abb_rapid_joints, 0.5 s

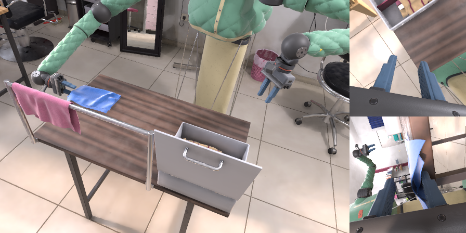R joints 43 43 -63 48 149 -100 -28, 760 -400 781, -28 96 -7, 2 -7 -100, 42. L joints 84 96 -91 138 82 -73 14, 487 457 1071, 17 -9 -98, -49 -87 0, 36. Torso joints 781. Camera 1330 587 1653, -62 -38 -69, -60 80 10
T_ROB_R: MoveAbsJ [43.5,42.6,-63.0,48.3,149.4,-100.3,-28.5], vmax, fine, tool0;
T_ROB_R: g_MoveTo 41.6;
T_ROB_L: MoveAbsJ [83.7,95.8,-91.5,138.1,81.6,-73.3,14.0], vmax, fine, tool0;
T_ROB_L: g_MoveTo 35.6;
Set_torso [780.6];

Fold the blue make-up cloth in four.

T_ROB_R: MoveAbsJ [43.4,41.8,-62.9,46.8,149.0,-101.0,-29.5], vmax, fine, tool0;
T_ROB_R: g_MoveTo 35.6;
